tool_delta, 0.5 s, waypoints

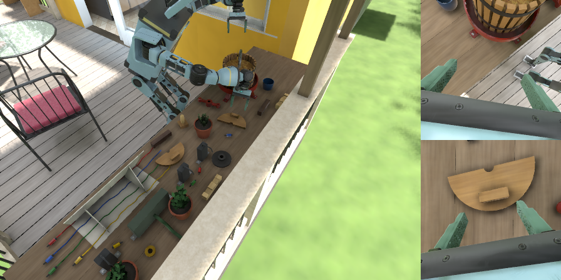R 186 1090 1154, -18 88 -44, -93 0 38, 84. L 193 853 1695, 3 90 -43, -100 0 -7, 110. Base. Camera 1168, 0 78 63, 100 0 0

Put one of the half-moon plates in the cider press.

R513506554499500502500 L500500500 B500500500
